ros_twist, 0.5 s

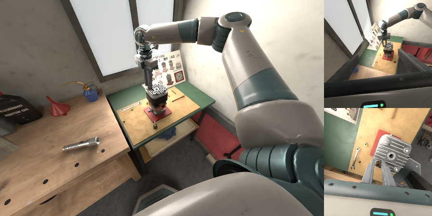R 671 -190 252, 0 0 -100, -93 -37 0, 21. L 488 203 650, 47 -71 -52, -84 -55 -1, 128. Base. Head -24 47. Camera 129 -32 642, 62 -28 -73, -41 -91 0

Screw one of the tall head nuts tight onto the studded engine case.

right_twist: {linear: {x: 0.000, y: 0.001, z: 0.001}, angular: {x: 0.00, y: 0.01, z: 2.01}}
right_gripper: {position: 0.021}
left_twist: {linear: {x: 0.000, y: 0.000, z: 0.000}, angular: {x: 0.00, y: 0.00, z: 0.00}}
left_gripper: {position: 0.128}
cmd_vel: {linear: {x: 0.000, y: 0.000}, angular: {z: 0.000}}
head: {pan: 0.00, tilt: 0.00}
